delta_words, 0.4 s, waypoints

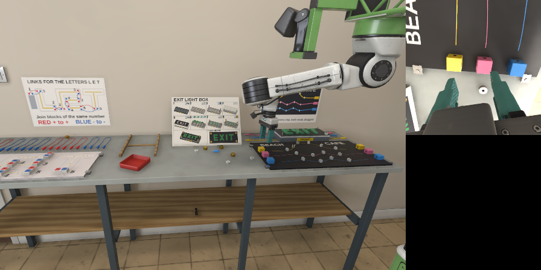R 347 433 1091, 0 100 1, 38 1 -93, 50. Base. Camera 537, 1 36 93, 100 -2 0

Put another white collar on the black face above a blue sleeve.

R left 74 down 1 near 39 tipaway 0 B500500500
